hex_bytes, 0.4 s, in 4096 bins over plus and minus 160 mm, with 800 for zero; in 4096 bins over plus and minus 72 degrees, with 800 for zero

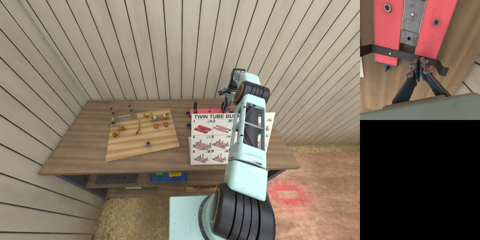R 336 670 699, 0 100 0, -50 0 86, 3. Base. Head -2 48. Camera 728, 0 75 66, 100 0 0

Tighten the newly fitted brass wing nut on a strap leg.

7FB808801807802D79FF8800800800800800
